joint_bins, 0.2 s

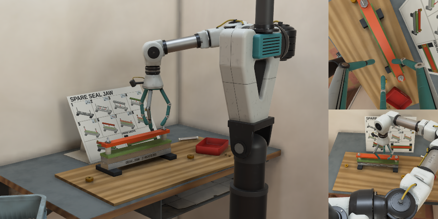R joints 92 43 -101 91 -89 80 -67, 535 -162 176, -1 0 -100, 42 -91 0, 59, tips 0 -36 199, 31 18 199, -31 18 199. Torso joints 461. Base. Camera -739 1330 674, 62 -76 -22, -77 -63 0

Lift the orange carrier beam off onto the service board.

127 113 126 115 129 126 152 87 128 128 128 128 128 128 128 128 128 130 128 128 128
